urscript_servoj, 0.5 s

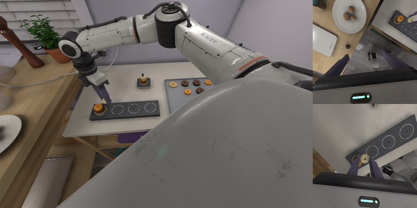R joints 96 17 -105 70 101 -80 129, 550 -93 100, -1 0 -100, -98 -22 1, 34. L joints 132 47 -110 99 119 -98 49, 428 241 317, 0 0 -100, 0 -100 0, 128. Torso joints 336. Base. Head -42 53. Camera 125 -50 517, 45 -40 -80, -67 -74 0
servoj([1.6801, 0.2888, -1.8326, 1.2151, 1.7546, -1.3998, 2.2476]) # right
rq_move(187) # right
servoj([2.3075, 0.8194, -1.9187, 1.7350, 2.0838, -1.7024, 0.8631]) # left
rq_move(0) # left
set_torso([0.336])
set_base([0.000, 0.000, 0.0000])
set_head([-0.7333, 0.9249])

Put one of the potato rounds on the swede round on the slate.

servoj([1.6365, 0.1042, -1.8134, 0.9759, 1.7557, -1.4127, 2.2004]) # right
rq_move(191) # right
set_head([-0.7314, 0.9249])
